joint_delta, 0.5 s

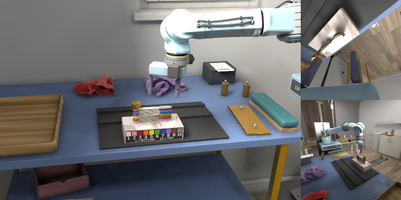R joints -35 75 -72 52 -79 -102 135, 731 164 160, 2 4 -100, -89 45 0, 72. Torso joints 542. Camera 960 1059 547, -16 -90 -41, -99 17 1

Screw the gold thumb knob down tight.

R486498516524502477738500
